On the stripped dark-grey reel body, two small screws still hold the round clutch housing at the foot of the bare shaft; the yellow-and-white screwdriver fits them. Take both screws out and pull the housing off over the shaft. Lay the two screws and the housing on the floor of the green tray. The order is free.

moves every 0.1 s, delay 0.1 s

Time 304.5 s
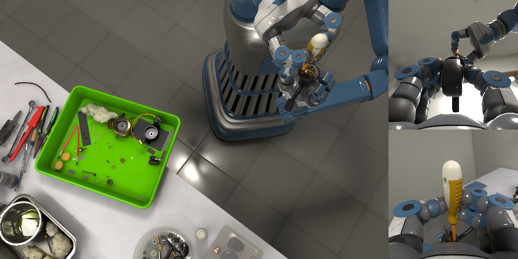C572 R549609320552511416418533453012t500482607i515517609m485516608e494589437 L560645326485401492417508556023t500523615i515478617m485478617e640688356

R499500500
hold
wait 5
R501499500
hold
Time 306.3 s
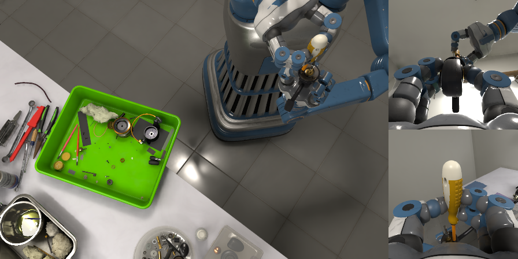C572 R549609320552511416418533454012t500482607i515517609m485516608e495589437 L560645326485401492417508556023t500523615i515478617m485478617e640688356

R500499500
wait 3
R500500500t500510492i500491494
hold
hold
R500500501
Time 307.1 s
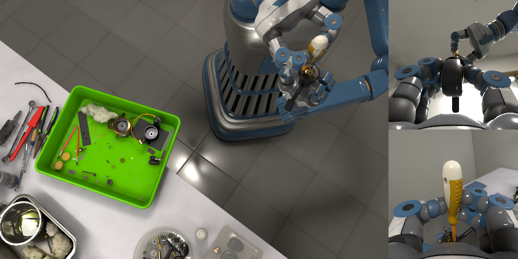C572 R549609319552511416418533454012t500482607i515517609m485516608e495589437 L560645326485401492417508556023t500523615i515478617m485478617e640688356

hold
hold
hold
R499500500
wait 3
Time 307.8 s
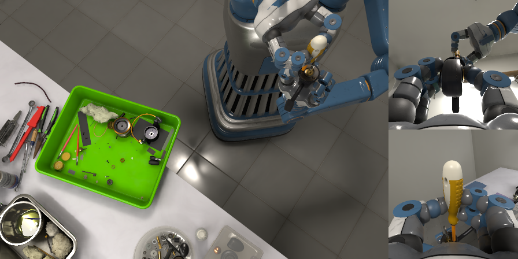C572 R549609319552511416418533454012t500482607i515518609m485516608e495589437 L560645326485401492417508556023t500523615i515478617m485478617e640688356

hold
R499499500
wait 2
R499500501
hold
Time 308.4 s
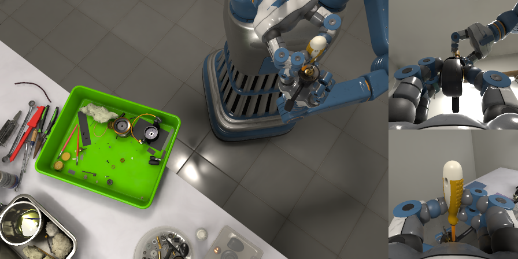C572 R549609319552511416418533454012t500482606i515518609m485516608e495589437 L560645326485401492417508556023t500523615i515478617m485478617e640688356

hold
hold
L500499501500498500500
R501499500 L500499501499496500500
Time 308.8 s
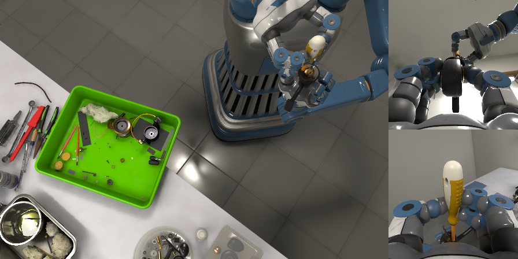C572 R549609319552511416418533454012t500482606i515518609m485516608e495589437 L560645326485401492417508555023t500523615i515478617m485478617e640688356

L500498501499496500500
R501500501 L500498501499495499500
R501500501 L499499502499494499500
L499499502499494500500
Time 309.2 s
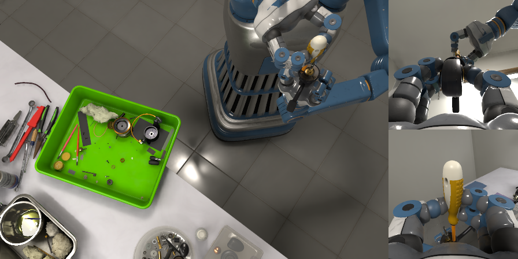C572 R549609319552511416418533454012t500483606i515518609m485516608e495589437 L560645326485402492413510549023t500523615i515478617m485478617e641689357

L500498501499495500500
L500498501499496500500
hold
hold
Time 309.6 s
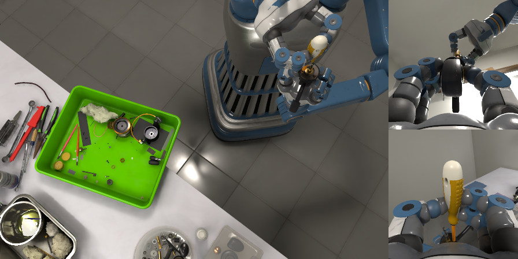C572 R549609319552511416418533453012t500483606i515518609m485516608e495589437 L560645327485401492410510543023t500523615i515478617m485478617e641689357

hold
L500499500500502500500
L500499500500504500500
L500499500501504500500
L500498500501504501500
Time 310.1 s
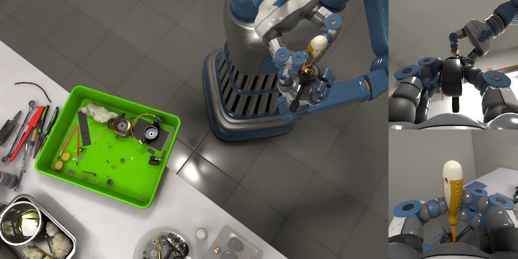C572 R549609319552511416418533454012t500483606i515518609m485516608e495589437 L560645327485401492411510545023t500523615i515478617m485478617e641689357

R500500501 L500498499500505501500
L500499499500505500500
L500499500501504500500
L500498500501503501500
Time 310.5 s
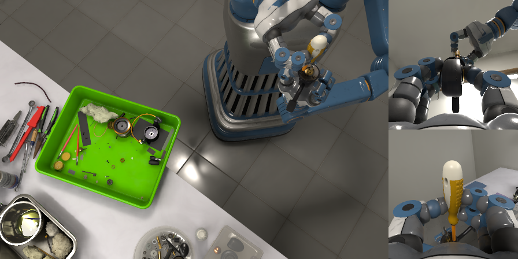C572 R549609319552511416418533454012t500483606i515518609m485516608e495589437 L560645326485401492415509551023t500523615i515478617m485478617e641689357

L500498500500503501500
L499498500500503500500
hold
hold
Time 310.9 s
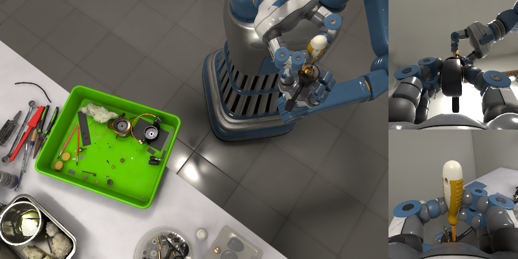C572 R549609319552511416418533454012t500483606i515518609m485516608e495589437 L560645326485402492417508556023t500523615i515478617m485478617e641688357

hold
R500499501
hold
R499500501
hold
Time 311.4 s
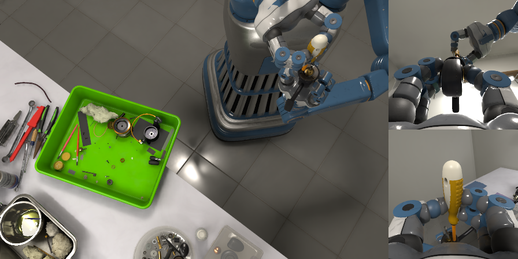C572 R549609320552511416418533453012t500483606i515518609m485516608e495589437 L560645326485402492417508556023t500523615i515478617m485478617e641688357

hold
Li491513493m510512494
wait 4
R499499501
hold
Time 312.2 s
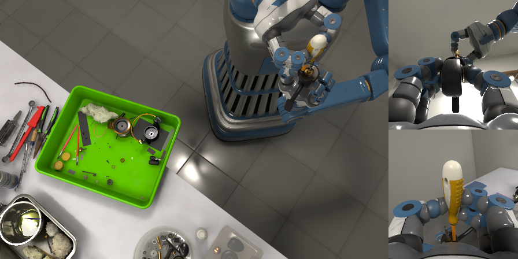C572 R549609320552511416418533454012t500483606i515518609m485516608e495589437 L560645326485402492417508556023t500523615i515478617m485478617e641688357

hold
hold
R499500500
hold
hold
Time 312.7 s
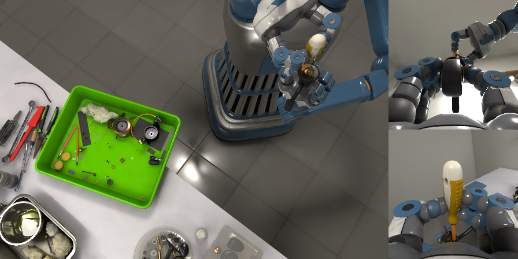C572 R549609320552511416418533454012t500483606i515518609m485516608e494589437 L560645326485402492417508556023t500523615i515478617m485478617e641688357

hold
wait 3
R500500503498500500500
R500500505496500501500
R501499507494500501500
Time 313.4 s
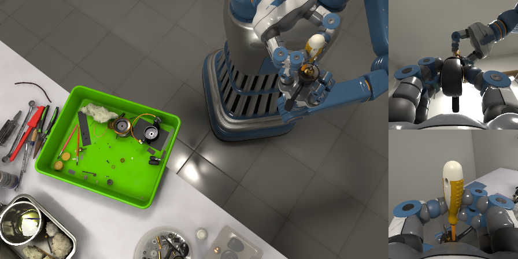C572 R549609320552510415418533453012t500483606i515518609m485516608e495589438 L560645326485402492417508556023t500523615i515478617m485478617e641688356

R502499507493501501500
R501500506494502501500
R500500505495501500500 L501499500500501501500
R500500503497499500500 L500499499501507501500
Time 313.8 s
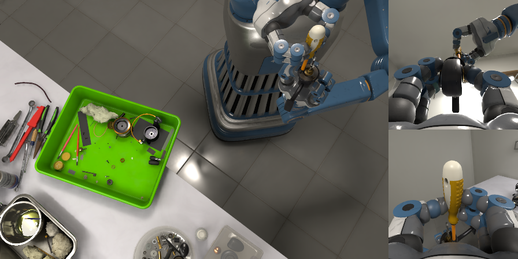C572 R549609323551503414417527452012t500483606i515518609m485516608e499588441 L560645326485402492417508556023t500523615i515478617m485478617e641688357

R500500501499497500500 L500498498503515501500
R500499501499495500500 L500498497505526502500
R500499501498493500500 L500499495506536503500
R500500500498491499500t500509494i501490494 L498500494507544504500
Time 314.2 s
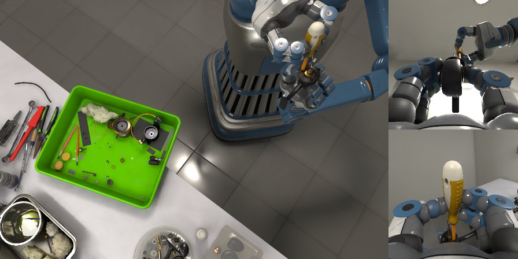C572 R549609323554500416419526448012t500483606i515518609m485516608e498588441 L560645325484402491433504574023t500523615i515478617m485478617e641687356

R500500500498489499500e491502488 L496500493508550504500
R500500500498489500500 L495500494509553504500
R500500500498489500500 L494500495509553504500
R500500500498489499500 L494500497509553504500
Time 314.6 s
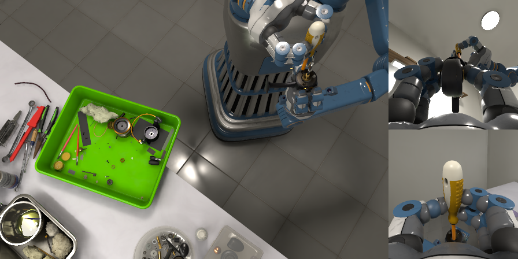C572 R549609323566497425428525435012t500482606i515518609m485516608e495589436 L559645322483402491499491600023t500523615i515478617m485477617e639683354

R500500500498489499500 L493500498509553504500
R500500500498490499500 L492500499509553504500
R500500501498490499500 L492500501509553504500
R500500501498489500500 L493500503509553504500
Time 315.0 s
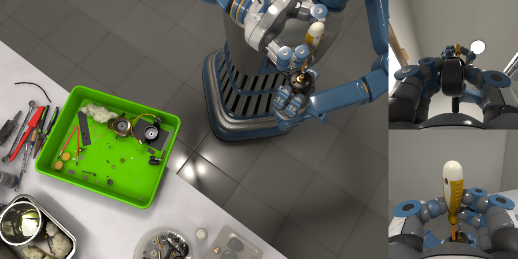C572 R549609323577494437440524424012t500482607i515518609m485516609e496587430 L556646321482402491572481567023t500523615i515478617m485477617e635681353

R500500500498489500500 L493499504509553504500
R500500500498489499500 L494499506509553504500
R500500500498489499500 L495499507509553504500
R500500500498490499500 L497498508509554504500
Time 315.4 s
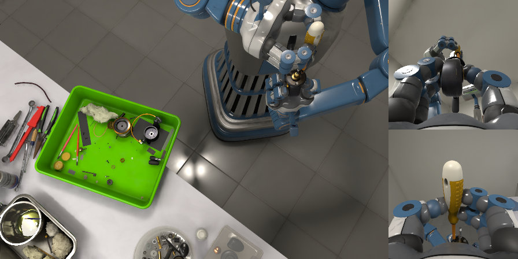C572 R549609323587492451454523414012t500482607i515518609m485516609e499585422 L553647322482402493598483492023t500523615i515478617m485477617e633679352

R500500500498490499500 L498498508509554503500
R500500501498489500500 L499498508509553503500
R501500500498489500500 L501498508509553504500
R500500500498489499500 L503497508509553504500
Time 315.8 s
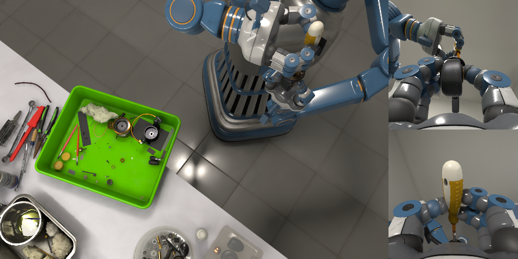C572 R549609323594490466468520407012t500482607i516517609m485516609e502584413 L552647326482402494561494421023t500523615i515478617m485477617e632677352

R500499500498489499500 L504497507509553504500
R501499500498489499500 L506497505508553504500
R501500500498490499500 L507497504508552504500
R500500500498490499500 L507497503508550503500
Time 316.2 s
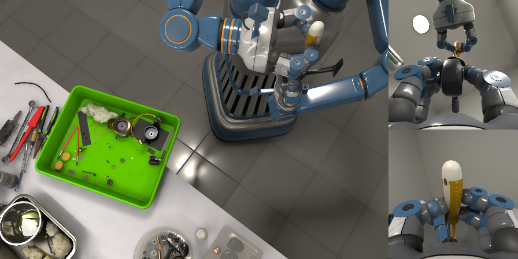C572 R549609323598488482485518403012t500482607i516517609m485516609e507584402 L554646329484402494484508402023t500523615i515478617m485477617e633675352

R500500501498491499500 L506497502507545503500
R500500501498493499500 L505498501506536503500
R500499501499495499500 L503498501504527502500
L502499501502515501500
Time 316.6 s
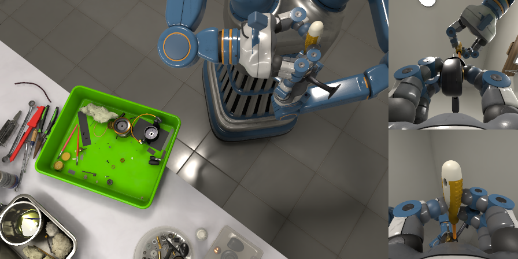C572 R549609323599487496498515401012t500482607i516517609m485516609e510585395 L556646329485401494426516434023t500523615i515478617m485477617e635673352

R501500500500499500500 L501501501
L500502501
R500499500 L500502500
L500502501
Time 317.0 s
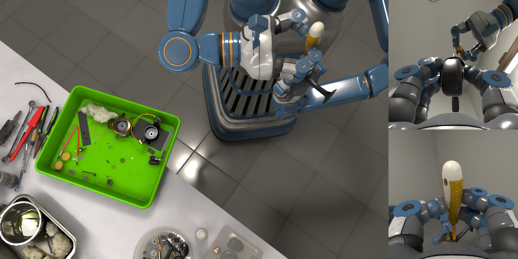C572 R549610323599487498500515401012t500482607i515517609m485516609e511586393 L557646330485401494418516445023t500523615i515478617m485477617e636673352

L500502501
hold
hold
hold
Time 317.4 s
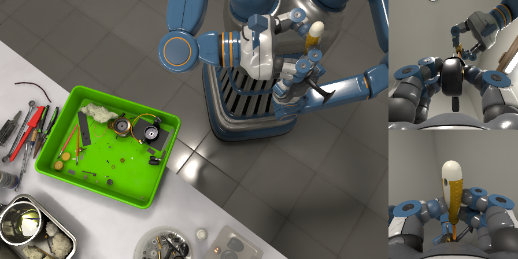C572 R549609323599487498500515401012t500482607i515517609m485516609e511586393 L557647330485401494418516445023t500523615i515478617m485477617e636674352

R500500501500502500500 L499499501498488499500e502509502
R500500501501505500500 L497499501496475498500
R500499501501507500500 L495500500494463497500
R500499501501508501500 L493500499492454496500
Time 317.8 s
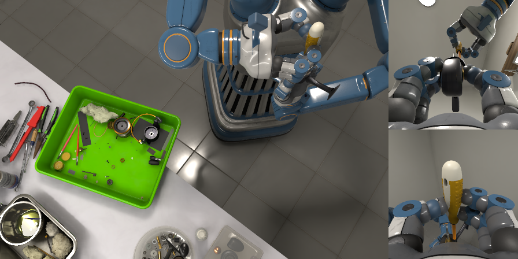C572 R549609323599486493495516401012t500482607i515517609m485516609e510585395 L556647330484401494435515425023t500523615i515478617m485477617e636676352

R500499501502509501500 L493500498491449496500
R500499501502510501500 L493500497491447496500
R499499501502510501500 L494500495491445495500
R499499501502510501500 L496500494491445495500
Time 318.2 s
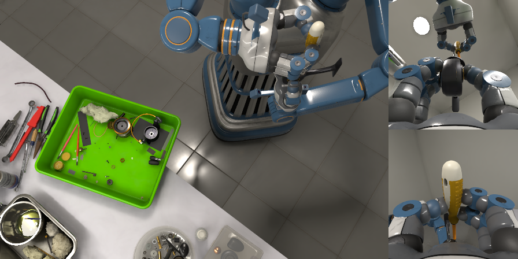C572 R549609323597488479481519404012t500482607i515517609m485516609e507584403 L553647328483402494508505400023t500523615i515478617m485477617e634679353

R500499500502511501500 L498500493490445496500
R500499500502511501500 L499500492490445495500e499502500
R499499501503510501500 L500499492491445495500
R500498501503510501500 L502498493491445496500
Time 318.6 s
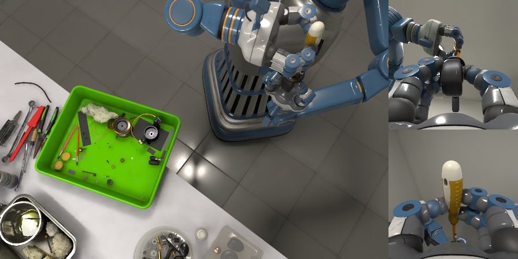C572 R549609323592490463466521409012t500482607i515517609m485516609e502584413 L552648325481402493580489441023t500523615i515478617m485477617e633681353

R500498501502510501500 L504498494490445496500
R499499501502510501500 L505498494490445495500
R499499501502510501500 L507497495491445495500
R500499501502510501500 L507497497491445496500
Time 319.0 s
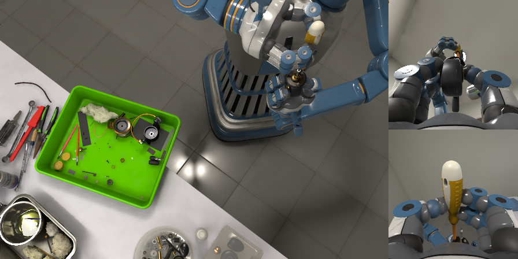C572 R548609323586493449452524416012t500482607i515517609m485516609e499585422 L554647322481402491595479522023t500523615i515478617m485477617e635683354

R500499501502511501500 L507497499490445496500
R500498500502511501500 L508497500490445495500
R500498500503510501500e493506515 L508497502490445495500
R500499500504510501500 L508497504490445496500
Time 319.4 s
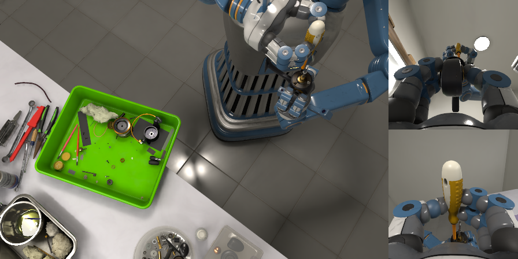C572 R548608323577496436439526425012t500482607i515517609m485516609e496587430 L557646321481402490545482588023t500523615i515478617m485477617e638687355

R499499498505509501500 L506498505490445496500
R499500496506509501500 L505498507490445495500e505505503
R500500495507509502500 L504498508490445495500e505502502
R500500496508509502500 L503498508490446496500e503496499
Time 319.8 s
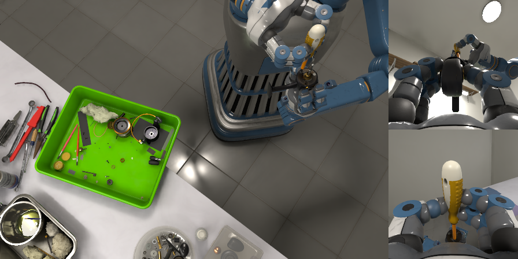C572 R548608322567503426429531437012t500482607i515517609m485516609e494589435 L560645324483402490463497593023t500523615i515478617m485477617e641691357

R500499497507509502500 L501498507490450496500e502498500
R500500497505508502500 L499498507491455496500e501504502
R500500499503506501500 L499498506493464497500
R500500500502505501500 L498499504495473498500
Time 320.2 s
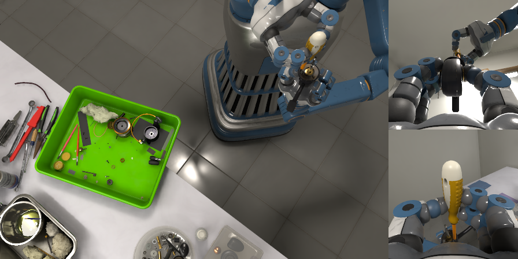C572 R548608320557512419421534450012t500482607i515517609m485516609e495589437 L560645327483402491411511544023t500523615i515478617m485477617e642691358

R500499500501503501500 L498499503497482499500
L500499502498489499500
R501500500500501500500 L500499501499495499500
R501500501
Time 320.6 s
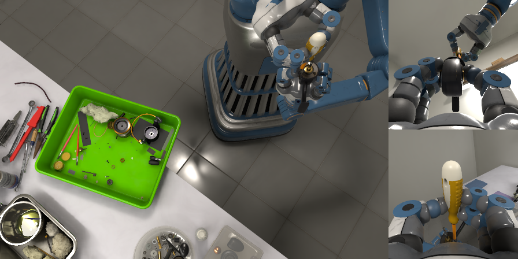C572 R548608320553514417418534453012t500482607i516517609m485516609e495589438 L560645328483402491403514520023t500523615i515478617m485477617e641694359

hold
Lm510513493
hold
R500500500
R500501500 L500499500499499500500
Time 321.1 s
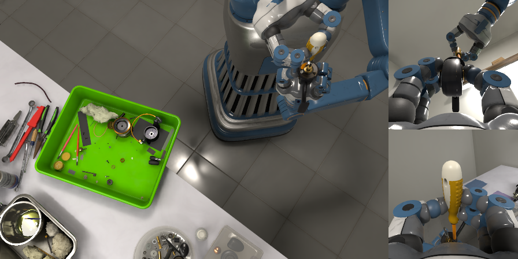C572 R549608320553514416418534454012t500482607i515517609m485516609e495589438 L560645328483402491403515520023t500523615i515478617m485477617e641694359

hold
R501501501 L500499500500500500500
R501501501
hold
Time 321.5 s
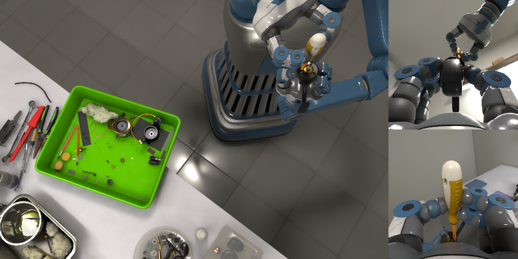C572 R549609320553514416418534454012t500482607i516517609m485516609e495589438 L560645327483402491403515520023t500523615i515478617m485477617e641693359

R500501500
hold
R501500500
R501500499
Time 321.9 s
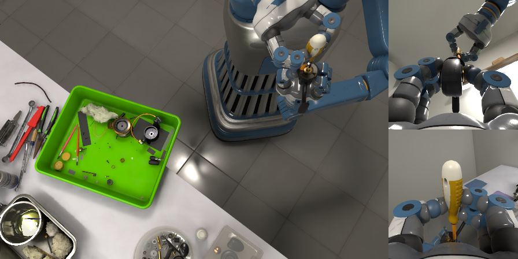C572 R549609320553514416418534454012t500482607i516517609m485516609e495589438 L560645327483402491403515520023t500523615i515478617m485478617e641694359

hold
hold
R500499500 L500498501
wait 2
R501500500
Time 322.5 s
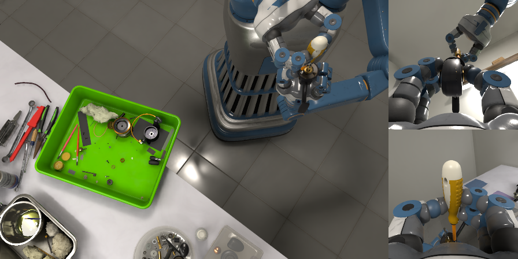C572 R549609319553514416418534454012t500482607i516518609m485516609e496589437 L560645328483402491403515520023t500523615i515478617m485478617e641694359

hold
hold
R500499500
Ri499490494m500492495
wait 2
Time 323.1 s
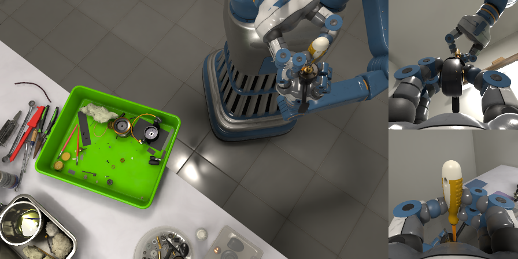C572 R549609319553514416418534454012t500482607i515517609m485516609e496588437 L560645328483402491403515520023t500523615i515478617m485478617e641694359

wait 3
R501499501
hold
hold
R500500501
hold
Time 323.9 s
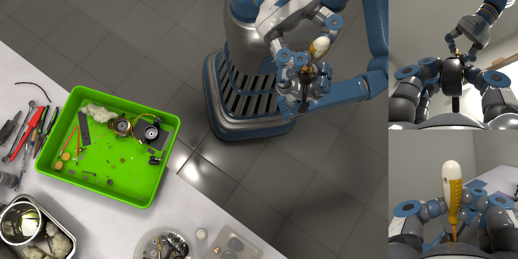C572 R550609319553514416418534454012t500482607i515517609m485516609e496588437 L560645328483402491403515520023t500523615i515478617m485478617e641694359

hold
hold
R501499501
hold
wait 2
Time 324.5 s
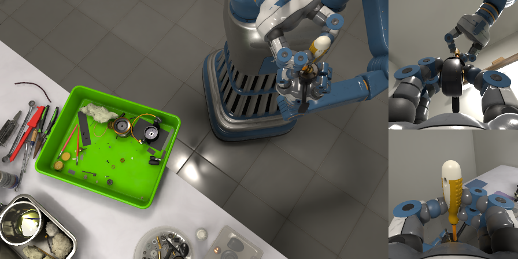C572 R550609319553514416418534454012t500482607i515517609m485516609e496588437 L560645328483402491403515520023t500523615i515478617m485478617e641694359

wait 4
R501499500499499501500
R501498501499498501500
R502497501499497502500
R502496501498496503500
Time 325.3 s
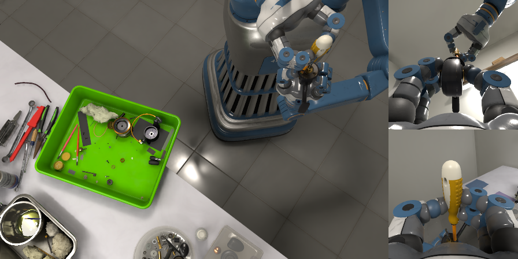C572 R550609320555514417419532452012t500482607i515517609m485516609e496588437 L560645328483402491403515520023t500523615i515478617m485478617e641694359

R502497501498496502500
R501499501499497501500
R500500501499499501500
hold
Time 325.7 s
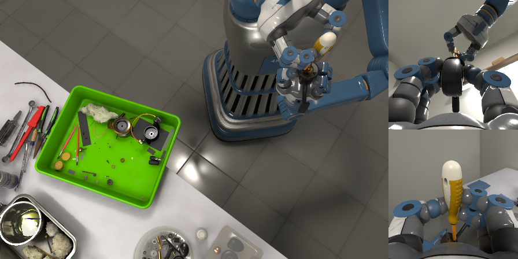C572 R551608320558514420420528447012t500482607i515517609m485516609e495588436 L560645328483402491403515520023t500523615i515478617m485478617e641693359

hold
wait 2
R499500501
hold
R499501501
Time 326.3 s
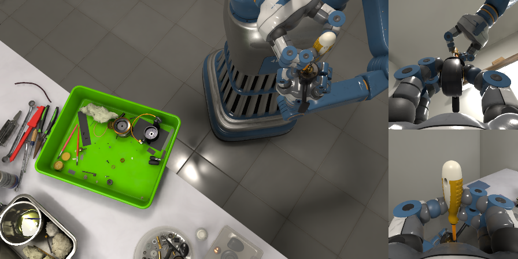C572 R551608320558514420420528447012t500482607i515517609m485516609e495589436 L560645328483402491403515520023t500523615i515478617m485478617e641693359

hold
R501500500
R501500500
hold
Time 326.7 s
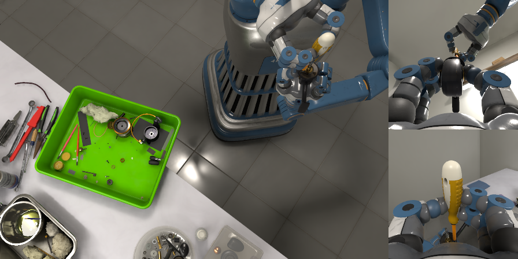C572 R551609320558514420420528447012t500482607i515517609m485516609e495589436 L560645328483402491403515520023t500523615i515478617m485478617e641693359

hold
R501500500
hold
R501500500
R501500500
hold
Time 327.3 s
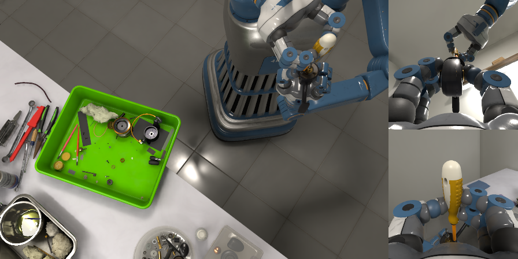C572 R551609320558514420420528447012t500482607i515517609m485516609e495588436 L560645328483402491403515520023t500523615i515478617m485478617e641694359

R500500500
R500500500
hold
Ri500490493m499492495
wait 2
R499499500500500499500
R498499500500500498500
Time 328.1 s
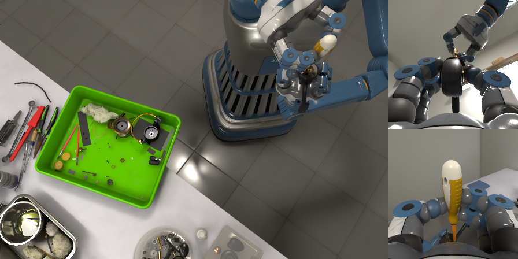C572 R551609319558514420420528447012t500482607i515517609m485516609e495588435 L560645328483402491403515520023t500523615i515478617m485478617e641694359

R496499501500501496500
R494499501501501494500
R493500501501501493500
R493500501500502493500
